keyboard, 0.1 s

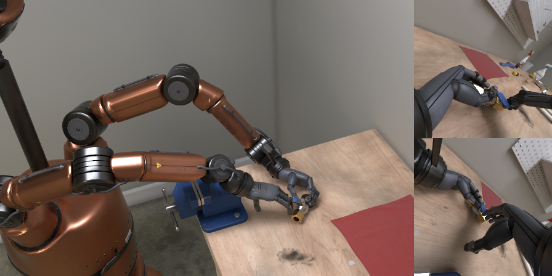R 62 1141 1037, 21 98 5, 97 -20 -15, 71, tips 13 -2 104, 16 82 105, 3 80 105, -10 81 102. L 144 1145 1057, -1 16 -99, -100 -9 0, 15, tips 14 -25 104, 18 -47 103, 3 -58 105, -10 -62 102. Camera 1181, -7 65 76, 99 10 0

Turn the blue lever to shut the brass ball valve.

R> d2 s1 x1 L> x15
